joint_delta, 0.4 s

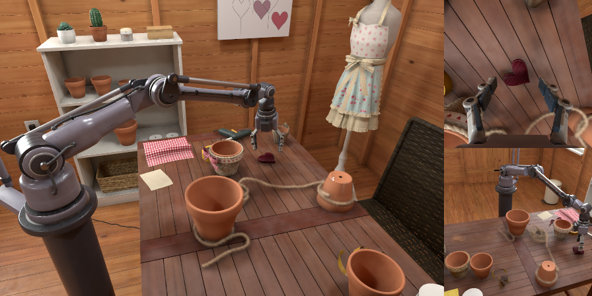R joints 22 75 106 0 82 -37, 657 -271 63, 13 -5 -99, 25 -96 8, 83. Camera -262 -607 638, 74 43 -51, 50 -86 0

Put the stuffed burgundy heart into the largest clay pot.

R499531525503492501500
